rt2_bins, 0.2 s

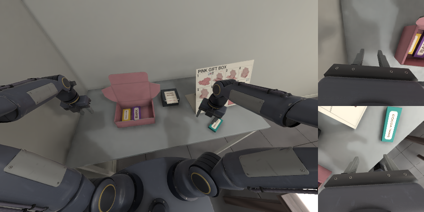R 306 -324 115, 0 1 -100, -69 -72 0, 74. L 458 328 127, 11 0 -99, 0 -100 0, 40. Base. Camera 46 -14 624, 61 -11 -79, -18 -98 0

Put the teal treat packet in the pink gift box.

0 129 94 127 128 129 115 83 128 128 128 128 128 128 162 128 128 128
